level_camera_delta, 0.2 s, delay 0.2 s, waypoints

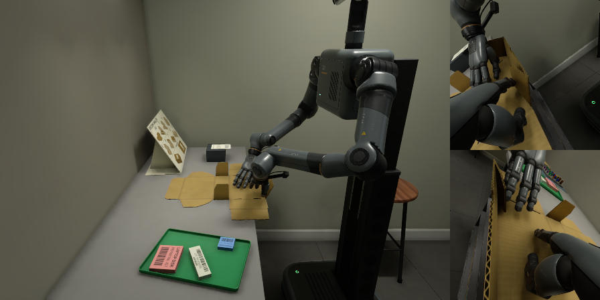R 116 652 1277, -1 100 1, -55 0 -84, 57, tips 26 76 96, 33 143 96, 6 154 100, -22 144 96. L 145 621 1046, 1 100 -8, 2 -8 -100, 60, tips 25 -71 104, 33 -143 96, 6 -153 102, -22 -144 97. Base. Camera 1462, -1 35 94, 100 2 0

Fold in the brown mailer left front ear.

R503517503507500495508t497489514i500503496m500493508r500500500 L473496494500500500501t499500500i500498497m500500500r500500500 B500500500
